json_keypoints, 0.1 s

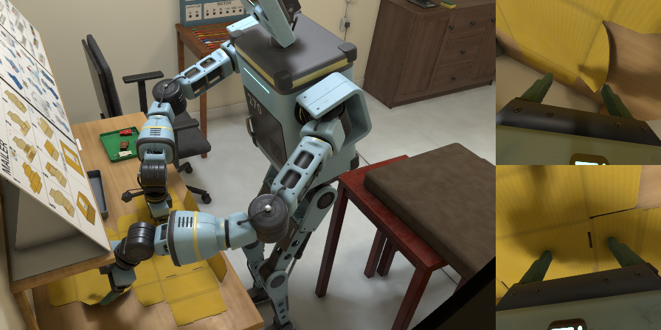R 476 72 835, 1 0 -100, -1 -100 0, 106. L 683 267 889, 51 -28 -81, 1 95 -32, 92. Base. Camera 710 1111 1883, -36 -71 -61, -90 43 5
{"right": {"points": [474.1, 71.5, 954.8, 476.4, 134.5, 834.8, 474.7, 8.7, 834.7]}, "left": {"points": [622.3, 301.1, 987.0, 683.8, 320.4, 871.4, 683.0, 214.6, 907.3]}, "base": [0.0, 0.0, 0.000]}

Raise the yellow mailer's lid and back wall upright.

{"right": {"points": [473.0, 70.9, 938.9, 473.4, 134.3, 819.0, 474.3, 8.2, 818.7]}, "left": {"points": [623.3, 306.0, 986.0, 683.5, 306.7, 868.5, 682.4, 208.8, 919.0]}}
